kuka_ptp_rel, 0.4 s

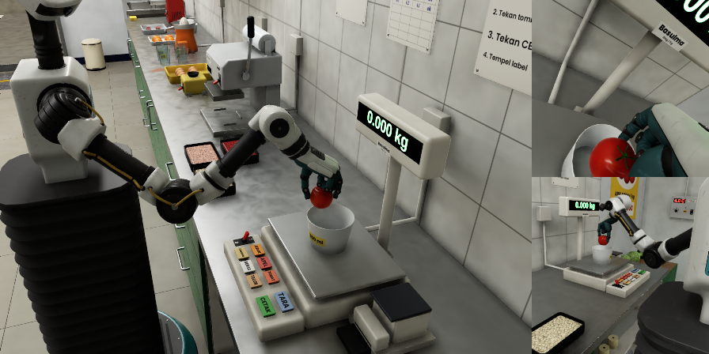R joints 46 25 89 12 -96 16, 586 -427 239, 5 -1 -100, 93 -37 5, 35, tips 15 12 125, 15 79 125, 7 45 63, -10 42 57, -22 41 52. Torso joints 390. Camera 154 -1272 819, 28 82 -49, 95 -32 0

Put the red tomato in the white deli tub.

PTP_REL {A1 2.10, A2 -0.09, A3 -7.17, A4 -1.59, A5 4.76, A6 -0.21}
GRIP(19.6)
